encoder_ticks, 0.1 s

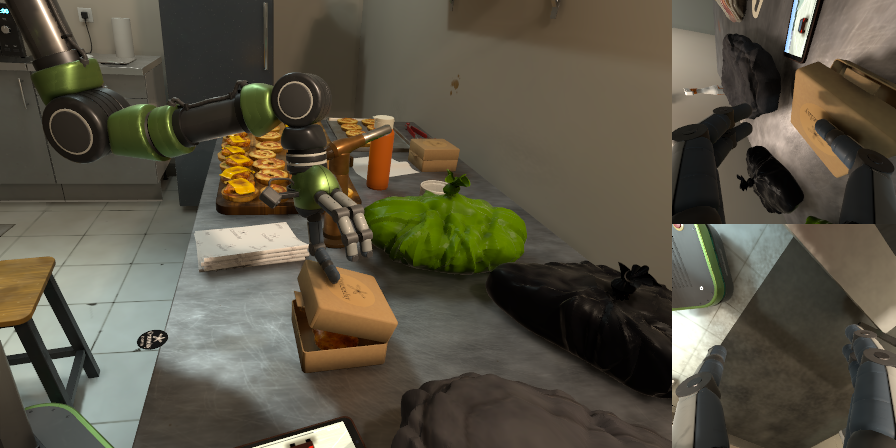R joints 0 39 37 0 -116 0, 600 -220 825, 0 0 -100, 100 0 0, 126, tips 0 -75 146, 12 74 147, -12 74 147. L joints 27 11 97 9 -100 -46, 605 371 953, 73 -29 -62, -57 23 -79, 69, tips 0 44 145, 12 -43 146, -12 -43 146. Torso joints 695. Camera 889 -74 1271, -50 74 -45, 81 58 6
2048,2493,2465,2048,731,2049,126,0,-75,146,12,74,147,-12,74,147,2350,2174,3153,2151,911,1523,69,0,44,145,12,-43,146,-12,-43,146,695

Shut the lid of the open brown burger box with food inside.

2048,2493,2465,2048,732,2048,126,0,-75,146,12,74,147,-12,74,147,2333,2140,3153,2149,947,1533,70,0,44,145,12,-43,146,-12,-43,146,695
